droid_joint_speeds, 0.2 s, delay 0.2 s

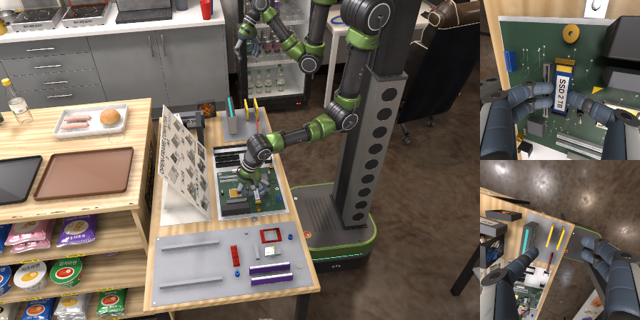R joints 27 -2 142 32 -109 148, 392 -316 294, 0 0 -100, -91 -41 0, 65, tips 0 -42 145, 12 40 146, -12 40 146. L joints 18 -2 94 8 -68 161, 444 334 20, -26 0 -97, 97 1 -26, 18, tips 0 18 129, 12 -17 131, -12 -17 131. Torso joints 717. Base. Camera 577 1327 1068, -6 -75 -65, -99 11 -4

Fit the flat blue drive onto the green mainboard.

[0.00, 0.00, 0.00, 0.00, 0.00, 0.00, 0.48, 0.000, 0.000, 0.000, 0.000, 0.000, 0.000, 0.000, 0.000, 0.000, -0.01, -0.01, 0.09, -0.01, -0.08, 0.02, 0.83, 0.000, 0.000, 0.000, 0.000, 0.000, 0.000, 0.000, 0.000, 0.000, 0.000, 0.000, 0.000, 0.00]
